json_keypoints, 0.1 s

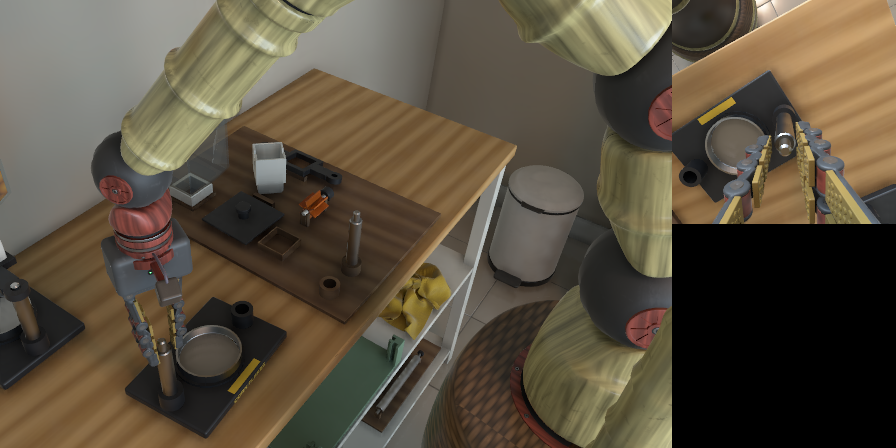R 494 275 976, 0 0 -100, 28 96 0, 25. Camera -21 565 1674, 48 -59 -65, -74 -67 6
{"arm": {"points": [494.8, 274.9, 1096.5, 488.1, 253.9, 976.4, 500.5, 296.8, 976.5]}}

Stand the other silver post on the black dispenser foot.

{"arm": {"points": [495.5, 275.5, 1096.6, 488.6, 254.4, 976.6, 500.9, 297.1, 976.6]}}
